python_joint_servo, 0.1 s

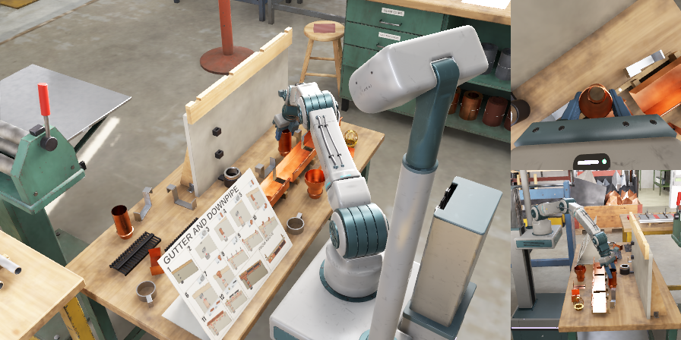R joints 45 70 -5 51 17 41 -29, 599 -542 107, 31 -16 -94, -46 -89 0, 49. Torso joints 518. Base. Camera -221 768 1211, 46 -62 -64, -82 -57 -4
arm.servo_j([0.782, 1.222, -0.093, 0.886, 0.300, 0.714, -0.514])
arm.gripper.move(0.049)
torso.move(0.518)
base.move(0.000, 0.000, 0.000)

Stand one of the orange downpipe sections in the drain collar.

arm.servo_j([0.781, 1.197, -0.097, 0.889, 0.296, 0.737, -0.507])
arm.gripper.move(0.039)
